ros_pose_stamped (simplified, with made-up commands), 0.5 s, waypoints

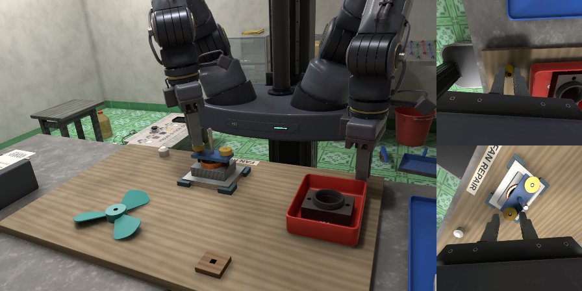R 458 -38 111, 1 8 -100, 75 65 6, 36. L 399 292 45, 0 0 -100, 99 -12 0, 15. Base. Camera 1042 336 386, -80 -44 -40, -44 89 -9
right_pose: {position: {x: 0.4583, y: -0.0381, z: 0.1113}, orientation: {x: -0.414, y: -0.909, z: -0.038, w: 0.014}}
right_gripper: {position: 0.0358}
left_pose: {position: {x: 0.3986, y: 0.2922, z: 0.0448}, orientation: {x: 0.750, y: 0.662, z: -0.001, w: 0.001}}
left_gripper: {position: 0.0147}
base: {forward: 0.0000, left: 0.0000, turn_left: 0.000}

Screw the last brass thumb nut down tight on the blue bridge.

right_pose: {position: {x: 0.4581, y: -0.0402, z: 0.1112}, orientation: {x: 0.178, y: -0.983, z: -0.039, w: -0.010}}
left_pose: {position: {x: 0.3986, y: 0.2923, z: 0.0448}, orientation: {x: 0.750, y: 0.662, z: -0.001, w: 0.001}}
left_gripper: {position: 0.0000}
base: {forward: -0.0001, left: -0.0001, turn_left: 0.000}
